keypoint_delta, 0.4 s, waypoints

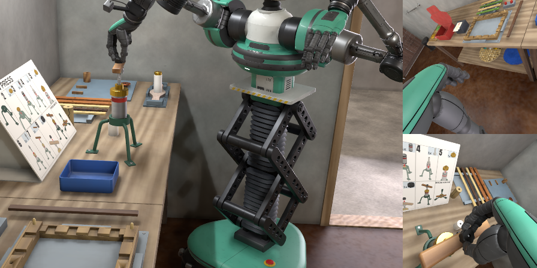R -242 344 1561, -1 100 -1, -65 0 76, 17, tips 9 31 123, 25 60 124, 6 66 126, -10 41 57, -21 41 52. L 322 275 1325, 0 100 0, 65 0 76, 96, tips 15 12 123, 21 -106 124, 4 -106 125, -13 -107 122, -28 -104 102. Base. Camera 1472, 2 35 94, 100 -5 0

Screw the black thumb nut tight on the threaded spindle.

R502500502504500495496500505t500496500i500504500m499504500r499500501l500500500 L501500501500499500500499500 B500500500
